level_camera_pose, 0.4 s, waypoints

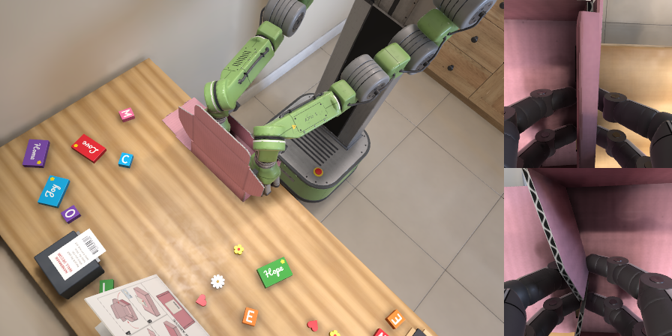R 16 1124 655, -6 100 6, 70 8 -71, 0, tips 18 -9 146, 18 5 145, -18 2 143, -18 -12 145. L 170 1123 507, 6 100 -6, 71 -8 -70, 6, tips 19 6 143, 18 -16 142, -18 -16 142, -18 6 144. Base. Camera 1140, 11 89 45, 99 -13 0
R504781414494600506570508429000t500500500i500500500m500500500r500500500 L542781377506600494571492430006t500500500i500500500m500500500r500500500 B500500500

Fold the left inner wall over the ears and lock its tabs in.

R504782414495600506571508429000t501515493i500481490m499488494r499517493 L542779377499600492572495431011t500502499i500497500m500497500r500502499
